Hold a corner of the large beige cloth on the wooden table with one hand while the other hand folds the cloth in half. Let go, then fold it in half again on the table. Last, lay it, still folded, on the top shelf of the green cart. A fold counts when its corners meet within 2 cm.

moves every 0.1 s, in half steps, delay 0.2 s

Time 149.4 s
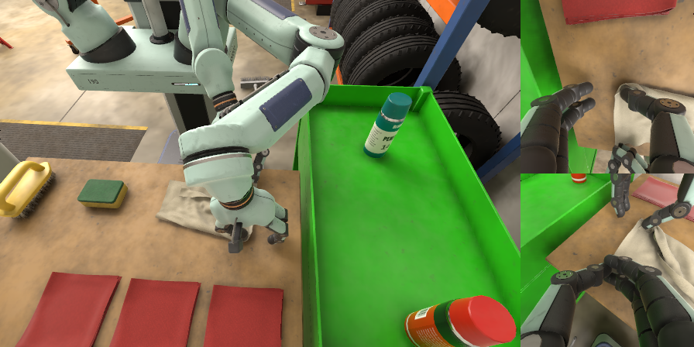C554 R486630346533571437411500454000t500496673i515504677m485503675e437523451 L489630306515599507401515505044t500534677i515467678m485467678e522570379

L500506480e486512492
L500506480
L498506480
L498508480
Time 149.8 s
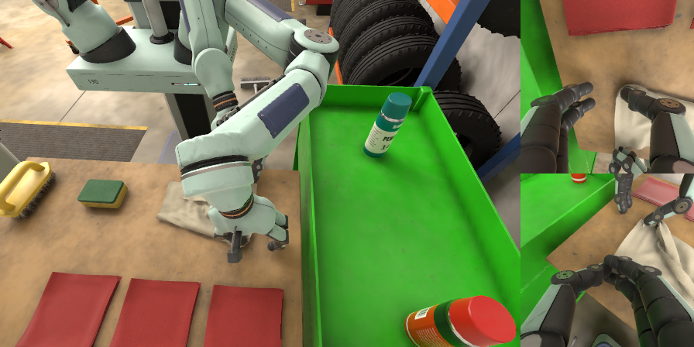C554 R486630346533571437411500454000t500497673i515504677m485503676e437523451 L489630303515599507401515505044t500534677i515467678m485467678e519571377

L499508482
L500506485
L500506489
Lt500503500
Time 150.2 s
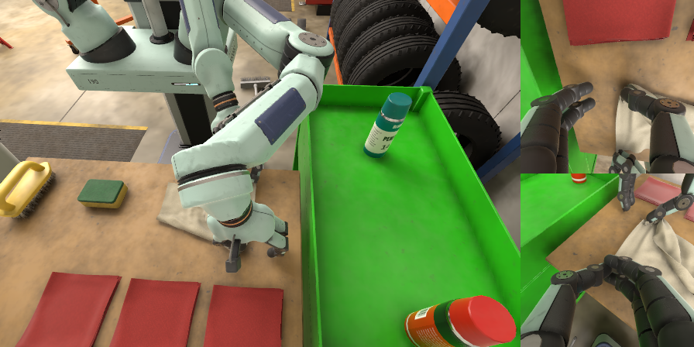C554 R486630346533570437411500454000t500497673i515504677m485503676e437523451 L489630299515599507401515505044t500534677i515467678m485467678e516571374

hold
hold
hold
Lt500503501
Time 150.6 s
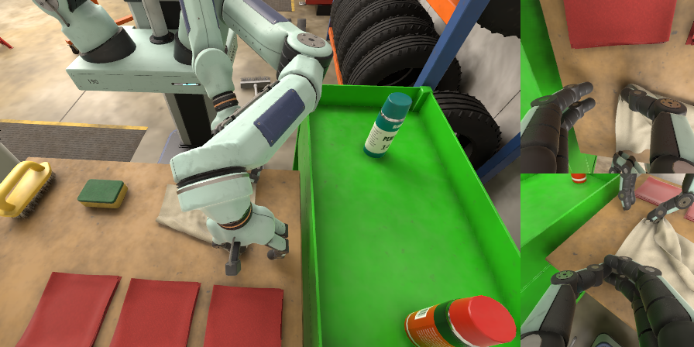C554 R486630346533571437411500454000t500497673i515504677m485503676e437523451 L489630298516599506401515505045t500535676i515467678m485467678e515571374

hold
R500510500
R500504500
R500496496 L499506497
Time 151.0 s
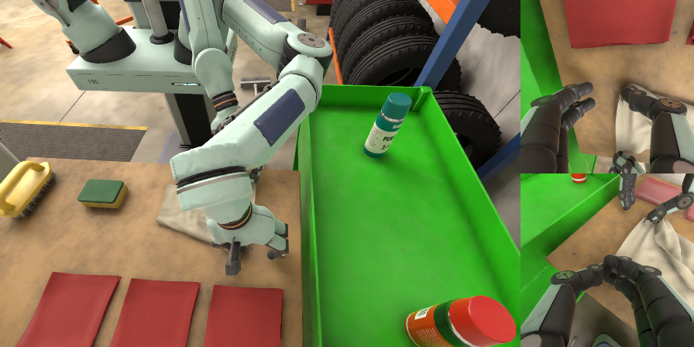C554 R486630346533571437411500454000t500497673i515504677m485503676e437523451 L489630298516599506401515505045t500535676i515467678m485467678e515571374

R498488490m500482491
R496486483
R492492477t500520489i500482491 L500506500
R492502477t500514492i500487493m500488494
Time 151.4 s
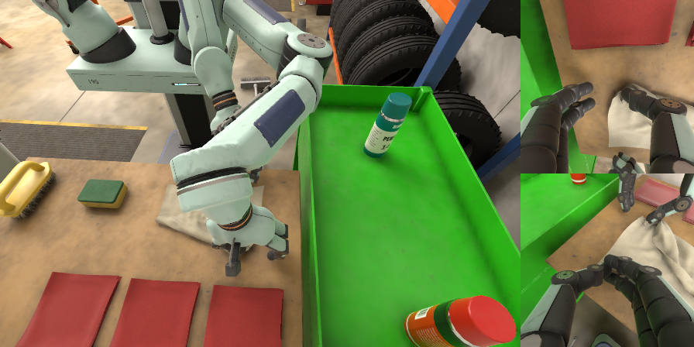C554 R486629345533571437411500454000t500497673i515504677m485504676e436521450 L489630298516599506401515505045t500535676i515467678m485467678e515571374

R496510483t500509495i500492496m500492496
R498516490t500503498i500496498m500497499 L500502500
R500518496t500497501i500501500m500501501 L500496500
R500516500t500497501i500502500m500502501 L499482502t500502501
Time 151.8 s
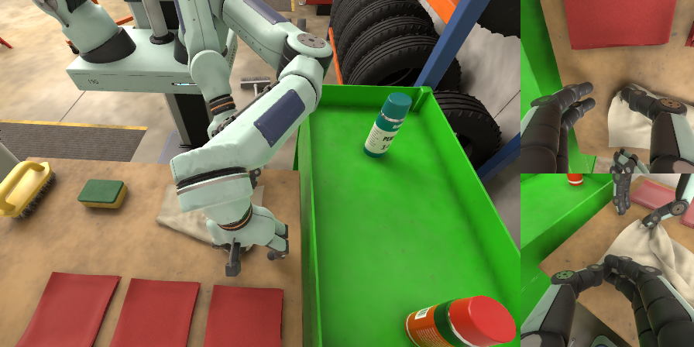C554 R485629341533571437411500454000t500496674i515504677m485504676e436521446 L489630298516599506401515505045t500535676i515467678m485467678e515571374

R499516502t500505498i500495498m500496499 L497470503
R499518502t500516492i500487494m500488495 L494466508t500498500e506476502
Rt500523487i500481490m500482491 L486470518e507478503
L477472529t500498499e515476511
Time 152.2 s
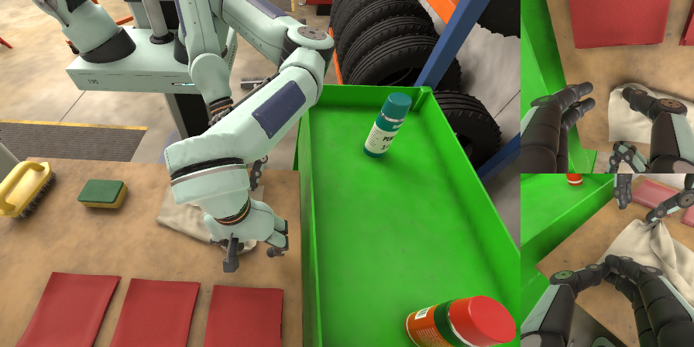C554 R485630340533570437411500454000t500495674i515505677m485504676e437523446 L488625299516598506401516504047t500537677i515467678m485467678e515568374

Ri500482490 L469476537
R499516502t500521488i500481491 L473484532
L482492523
L491496511
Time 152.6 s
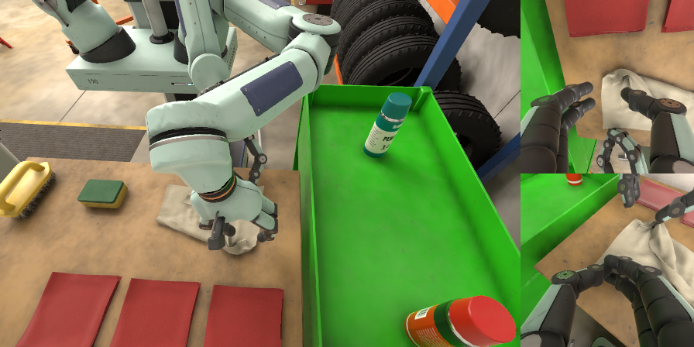C554 R485630340533570437411500454000t500497673i515504676m485503676e437523446 L484620304516598505401516504045t500535677i515467678m485467678e518563375

Ri500482490
R501516503
L500502500
hold
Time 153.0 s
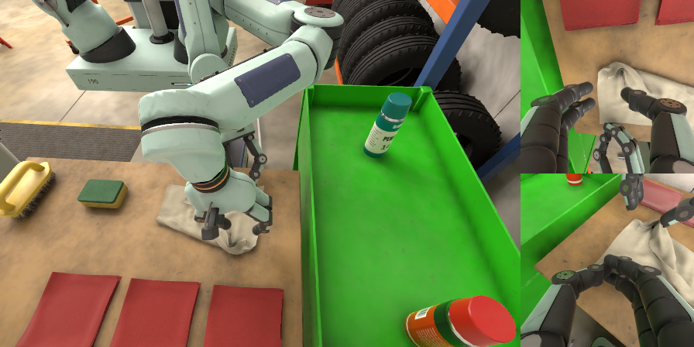C554 R485630340533570437411500454000t500497673i515504677m485503676e437523446 L481619307516598506401516504045t500535676i515467678m485467678e519561376

R501512503
R501506503
R501498498
R499488493m500482491
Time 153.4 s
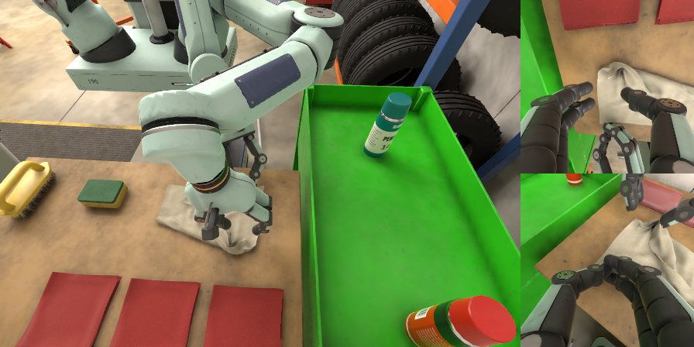C554 R485630340533570437411500454000t500497673i515503677m485504676e437523446 L481619307516598506401516504045t500535676i515467678m485467678e519561376

R500484480
R499488471
R499498471
R501508478
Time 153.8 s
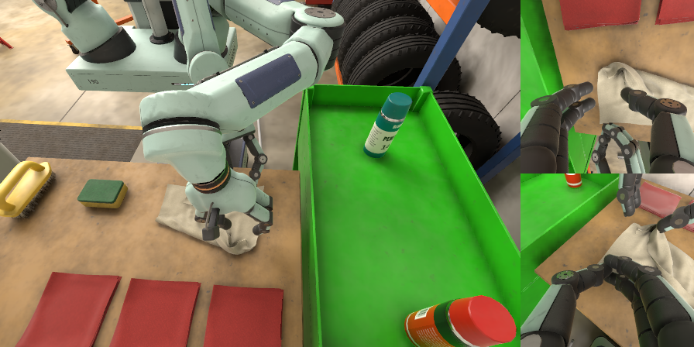C554 R485628338533571437411500454000t500497674i515503677m485503676e435521443 L482619307516598506401516504045t500535676i515467678m485467678e519561376

R500514489t500514492i500487493m500487494
R499516497t500509494i500491495m500491496
R499512502t500505497i500495497m500495498
R499510508t500504498i500496498m500496499
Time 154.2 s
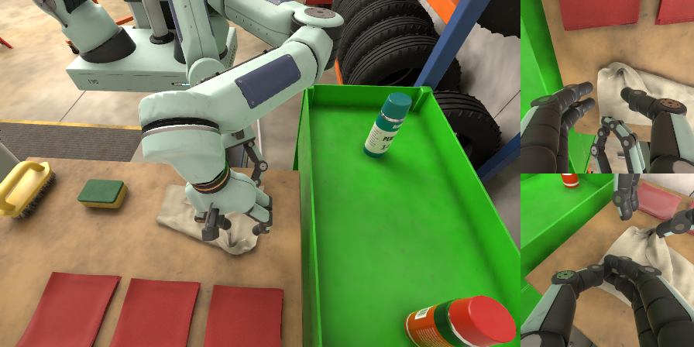C554 R485629334533571437411500454000t500497674i515504677m485504676e434522438 L481619307516598506401516504045t500535676i515467678m485467678e519561376

R498510514t500514493i500488494m500488495 L500502504
R498510525t500522487i500481490m500482491 L499502508
R498510530 L495502517
R497510532t500521488m500482491 L493502525
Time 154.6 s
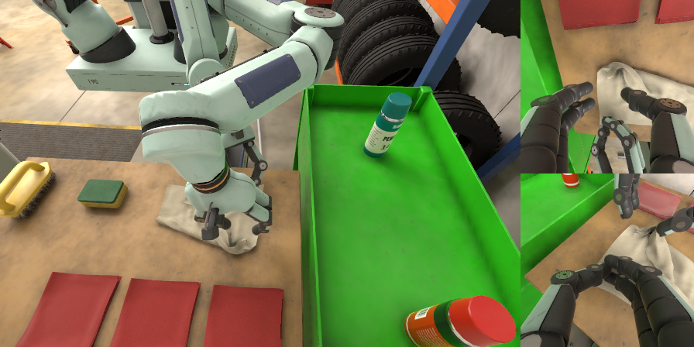C554 R485630335533570437411500454000t500496674i515504677m485503676e435523440 L481619308516598506401516504045t500535676i515467678m485467678e519561376

R497510532 L493504532e518504514
R497510532 L493504532
R497510527 L494504524
R499512523e502502516 L496502515
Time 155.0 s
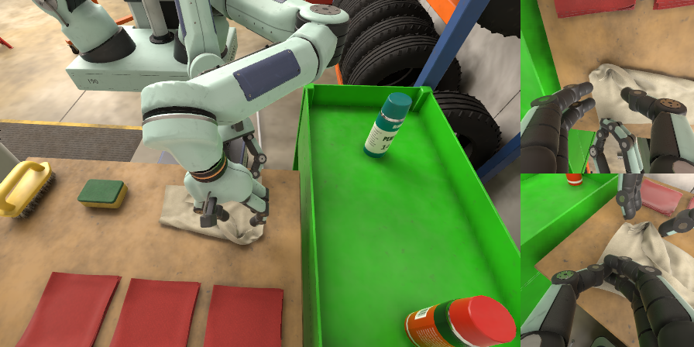C554 R485630341533570437411500454000t500497673i515503677m485503676e437523447 L480620313516599506401516504045t500535676i515467678m485467678e522560379

R497514516 L497500507
R498516510
R499518506 L500500500
hold
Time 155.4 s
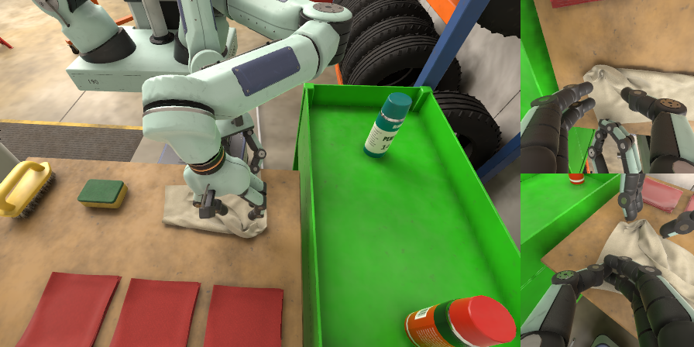C554 R484630344533570437411500454000t500497673i515503677m485503676e437523451 L479620316516598506401516504045t500535676i515467678m485467678e524560380

hold
hold
hold
hold
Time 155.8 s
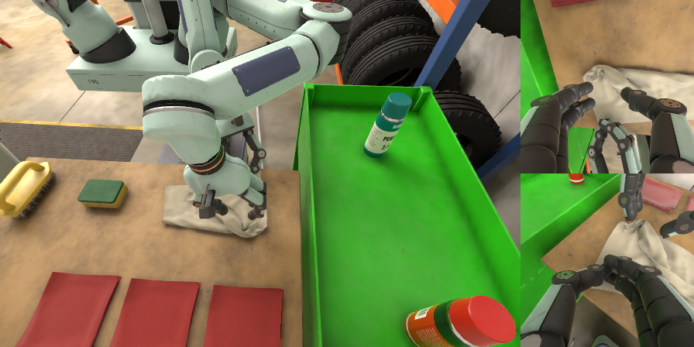C554 R484630344533570437411500454000t500497673i515503677m485503676e438523451 L479620316516598506401516504045t500535676i515467678m485467678e524560380

hold
hold
hold
hold
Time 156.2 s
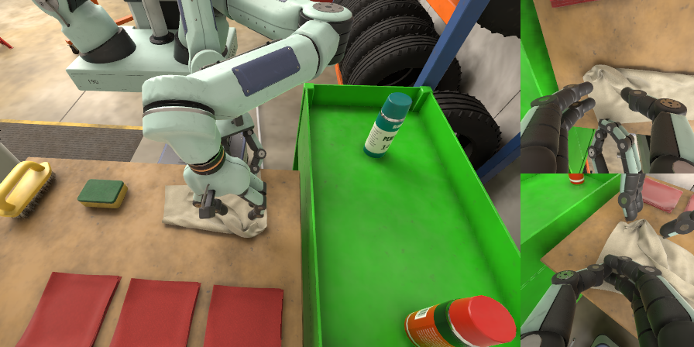C554 R484630344533570437411500454000t500497673i515503677m485503676e438523451 L479620316516598506401516504045t500535676i515467678m485467678e524560380

hold
hold
hold
hold
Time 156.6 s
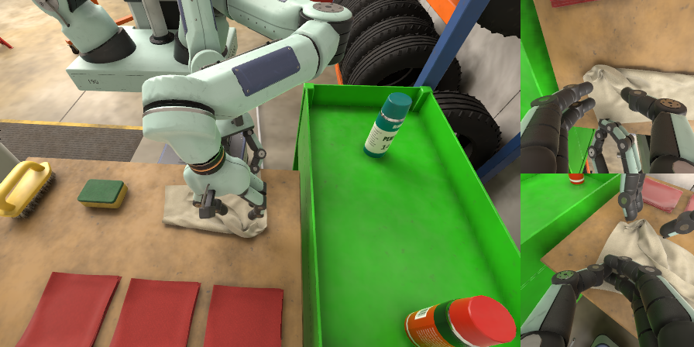C554 R484630344533570437411500454000t500497673i515503677m485503676e438523451 L479620316516598506401516504045t500535676i515467678m485467678e524560380

hold
hold
hold
hold
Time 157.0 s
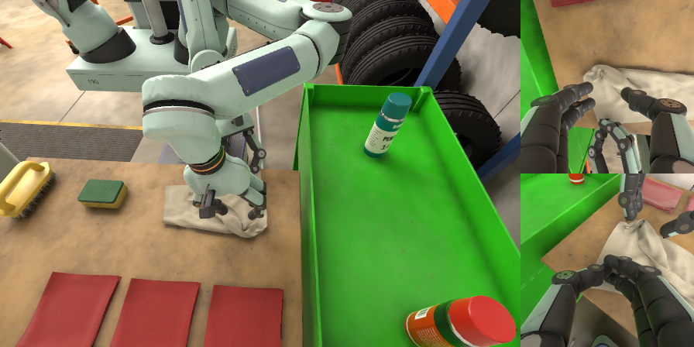C554 R484630344533570437411500454000t500497673i515503677m485503676e438523451 L479620316516598506401516504045t500535676i515467678m485467678e524560380

hold
hold
hold
hold
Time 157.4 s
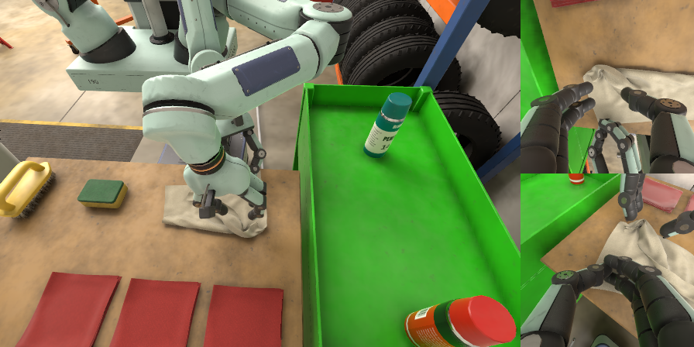C554 R484630344533570437411500454000t500497673i515503677m485503676e438523451 L479620316516598506401516504045t500535676i515467678m485467678e524560380

hold
hold
hold
hold
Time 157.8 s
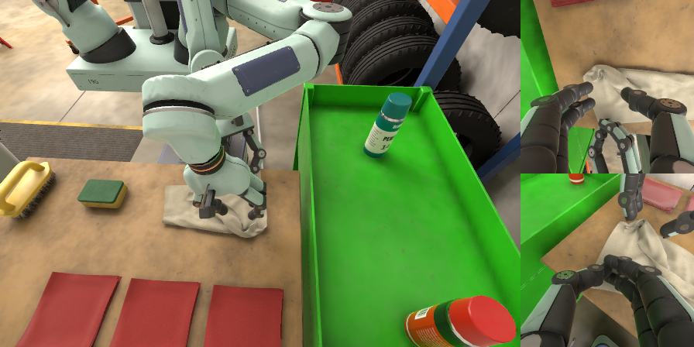C554 R484630344533570437411500454000t500497673i515503677m485503676e438523451 L479620316516598506401516504045t500535676i515467678m485467678e524560380

hold
hold
hold
hold
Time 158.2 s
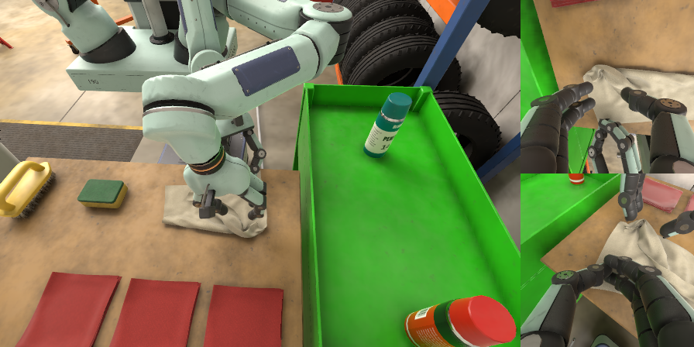C554 R484630344533570437411500454000t500497673i515503677m485503676e438523451 L479620316516598506401516504045t500535676i515467678m485467678e524560380

hold
hold
L509504504
L521508507
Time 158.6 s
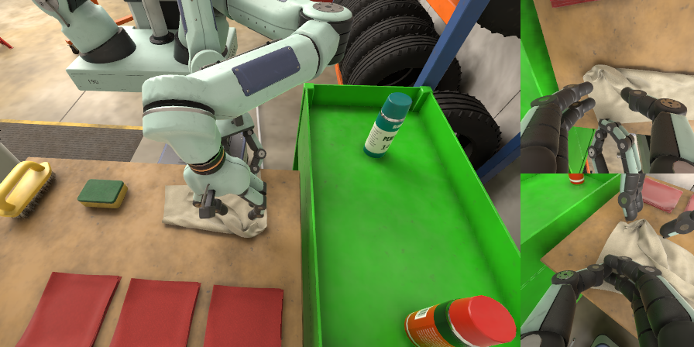C554 R484630344533570437411500454000t500497673i515503677m485503676e438523451 L479620316516598506401516504045t500535676i515467678m485467678e524560380

R499516506 L538514512
L549520517e533520529
L552522516e532526531
L543522512e524526525
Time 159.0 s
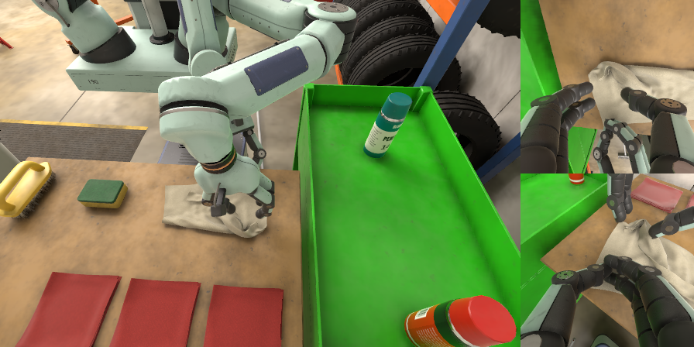C554 R484630344533570437411500454000t500497673i515503677m485503676e438523451 L484622318516598506401516504045t500535676i515467678m485467678e527561383

L527524503
L513526495
L505524489
L503516484
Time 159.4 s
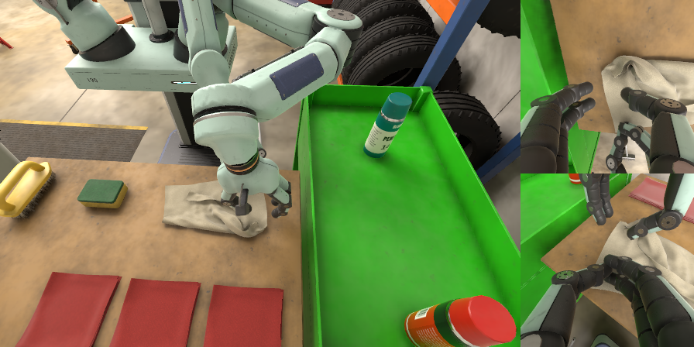C554 R484630345533570437411500454000t500497673i515504677m485503676e438523451 L492627320516599506401516504045t500535676i515467678m485467678e532566388

L502510481
L501506478
L501502478e488512488
L501500478
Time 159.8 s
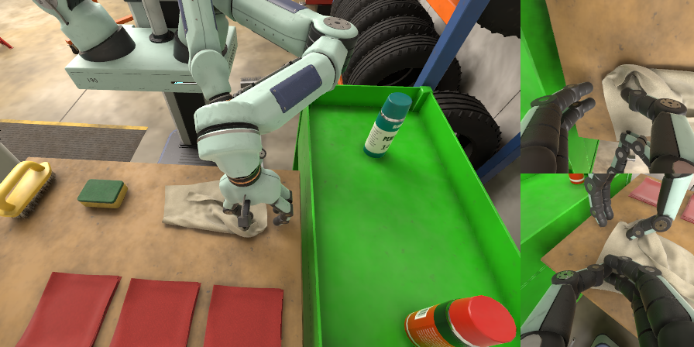C554 R484630345533570437411500454000t500497673i515504677m485503676e438523451 L493630318516598506401516504045t500535676i515467678m485467678e530569387

L499500476
L502500475
L501502477
L501502477
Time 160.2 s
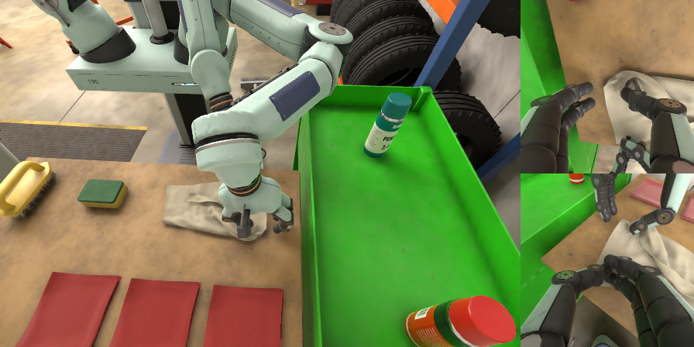C554 R484630345533570437411500454000t500497673i515504677m485503676e438523451 L493630312516598507401516504045t500534676i515467678m485467678e527571384

L501502477
L501500477
L501500477e485510489
L501502477
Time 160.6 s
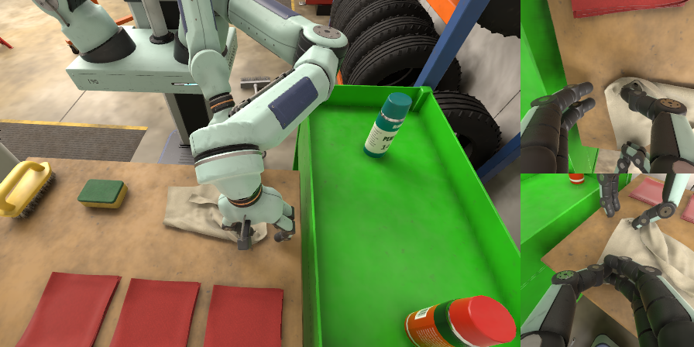C554 R484630345533570437411500454000t500497673i515504677m485503676e438523451 L493630307516598507401516504044t500534676i515467678m485467678e524571381

L501502477
L499500476
L499502476
L501502477
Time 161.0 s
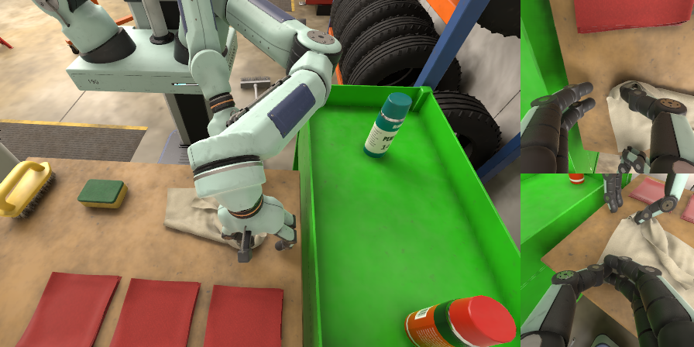C554 R484630345533570437411500454000t500497673i515504677m485503676e437523451 L493630303516599507401516504044t500534676i515467678m485467678e520572378

L501500478
L501502478
L501502483e486508492
L500502489e490510493
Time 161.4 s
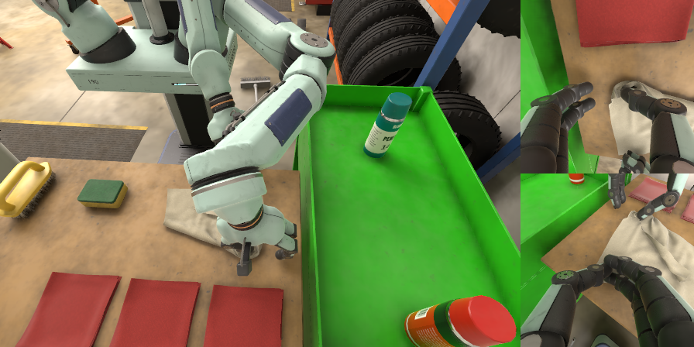C554 R484630345533570437411500454000t500497673i515504677m485503676e437523451 L493630298516598507401516504044t500534676i515467678m485467678e517572375

L501502494
Lt500501501
hold
hold
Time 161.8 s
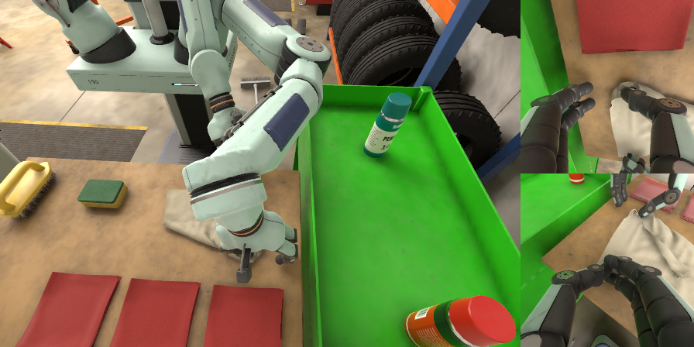C554 R484630345533570437411500454000t500497673i515504677m485503676e437523451 L493630296516599506401516504044t500534676i515467678m485467678e514573373

hold
hold
hold
hold
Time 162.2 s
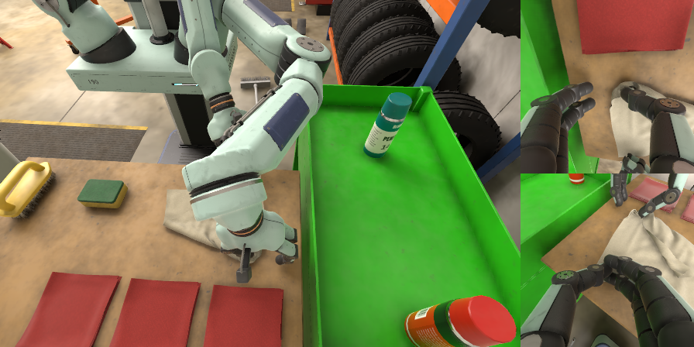C554 R484630345533570437411500454000t500497673i515504677m485503676e437523451 L493630296516599506401516504044t500534677i515467678m485467678e514573373

hold
hold
hold
hold
